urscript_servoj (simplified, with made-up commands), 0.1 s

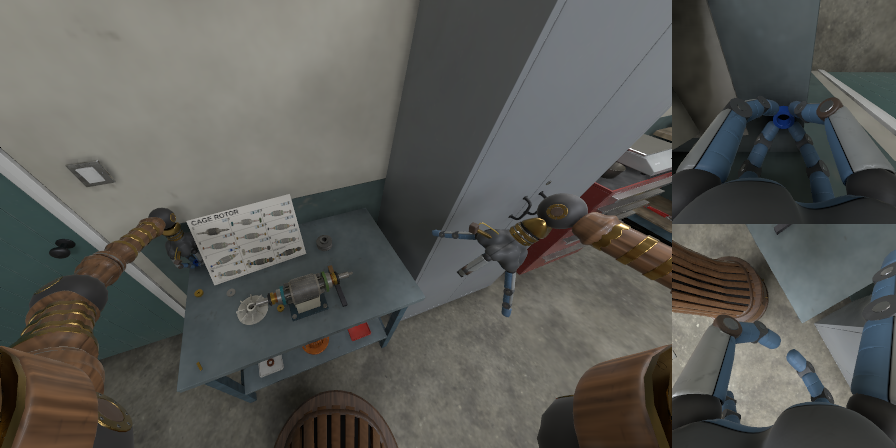R joints 92 82 -96 121 102 -77 84, 493 -399 288, 0 42 -91, 54 -76 -35, 19, tips 0 -20 162, 143 0 161, 0 19 163, -146 0 157. L joints 59 65 -91 49 71 -73 -32, 715 652 20, 0 0 -100, -91 42 0, 27, tips 0 23 180, 24 0 180, 0 -24 180, -24 0 180. Torso joints 470. Base. Head 0 46. Camera 117 0 895, 69 0 -72, 0 -100 0
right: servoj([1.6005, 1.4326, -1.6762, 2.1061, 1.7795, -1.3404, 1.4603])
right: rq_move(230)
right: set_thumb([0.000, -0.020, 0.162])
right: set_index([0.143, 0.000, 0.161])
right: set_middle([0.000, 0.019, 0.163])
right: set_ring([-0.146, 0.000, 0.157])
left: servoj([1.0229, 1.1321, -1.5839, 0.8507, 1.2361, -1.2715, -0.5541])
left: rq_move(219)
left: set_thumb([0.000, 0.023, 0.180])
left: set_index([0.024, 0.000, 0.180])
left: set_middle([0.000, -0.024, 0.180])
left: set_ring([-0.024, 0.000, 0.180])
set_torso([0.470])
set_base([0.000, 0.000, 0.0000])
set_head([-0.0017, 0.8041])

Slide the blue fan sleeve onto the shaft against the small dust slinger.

right: set_index([0.146, 0.000, 0.157])
left: servoj([1.0223, 1.1316, -1.5841, 0.8492, 1.2363, -1.2709, -0.5547])
left: rq_move(240)
left: set_thumb([0.000, 0.013, 0.173])
left: set_index([0.009, 0.000, 0.170])
left: set_middle([0.000, -0.009, 0.170])
left: set_ring([-0.010, 0.000, 0.171])
set_head([-0.0043, 0.8067])
